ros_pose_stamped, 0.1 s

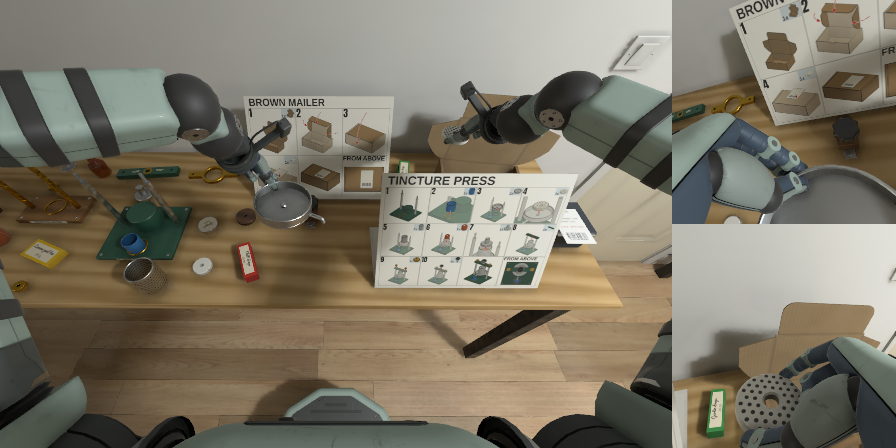R 655 -269 305, 42 43 -80, 71 -71 -1, 36, tips 13 5 104, 13 71 105, 5 38 53, -8 36 47. L 535 130 270, -6 -40 -91, -84 -48 26, 0, tips 13 -32 104, 20 -40 105, 5 -42 105, -8 -37 47. Base. Head 0 54. Camera 129 -1 692, 58 0 -81, 0 -100 0
right_pose: {position: {x: 0.6553, y: -0.2694, z: 0.3050}, orientation: {x: -0.877, y: -0.362, z: -0.292, w: 0.125}}
right_gripper: {position: 0.0364}
right_thumb: {thumb_x: 0.0129, thumb_y: 0.0055, thumb_z: 0.1043}
right_index: {index_x: 0.0129, index_y: 0.0712, index_z: 0.1052}
right_middle: {middle_x: 0.0053, middle_y: 0.0378, middle_z: 0.0526}
right_ring: {ring_x: -0.0084, ring_y: 0.0358, ring_z: 0.0468}
left_pose: {position: {x: 0.5346, y: 0.1304, z: 0.2700}, orientation: {x: 0.857, y: -0.472, z: 0.072, w: 0.194}}
left_gripper: {position: 0.0000}
left_thumb: {thumb_x: 0.0126, thumb_y: -0.0322, thumb_z: 0.1040}
left_index: {index_x: 0.0199, index_y: -0.0399, index_z: 0.1047}
left_middle: {middle_x: 0.0053, middle_y: -0.0417, middle_z: 0.1048}
left_ring: {ring_x: -0.0084, ring_y: -0.0366, ring_z: 0.0469}
base: {forward: 0.0000, left: 0.0000, turn_left: 0.000}
head: {pan: 0.000, tilt: 0.943}

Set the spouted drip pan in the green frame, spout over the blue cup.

right_pose: {position: {x: 0.6552, y: -0.2705, z: 0.3048}, orientation: {x: -0.877, y: -0.362, z: -0.292, w: 0.125}}
right_gripper: {position: 0.0209}
right_thumb: {thumb_x: 0.0137, thumb_y: 0.0171, thumb_z: 0.1037}
right_index: {index_x: 0.0136, index_y: 0.0600, index_z: 0.1044}
right_middle: {middle_x: 0.0053, middle_y: 0.0378, middle_z: 0.0525}
right_ring: {ring_x: -0.0084, ring_y: 0.0358, ring_z: 0.0467}
left_pose: {position: {x: 0.5350, y: 0.1297, z: 0.2705}, orientation: {x: 0.857, y: -0.471, z: 0.072, w: 0.196}}
left_thumb: {thumb_x: 0.0231, thumb_y: -0.0722, thumb_z: 0.0749}
left_index: {index_x: 0.0129, index_y: -0.0209, index_z: 0.0937}
left_middle: {middle_x: 0.0023, middle_y: -0.0208, middle_z: 0.0889}
left_ring: {ring_x: -0.0084, ring_y: -0.0367, ring_z: 0.0469}
base: {forward: 0.0000, left: 0.0031, turn_left: -0.001}
head: {pan: 0.001, tilt: 0.940}
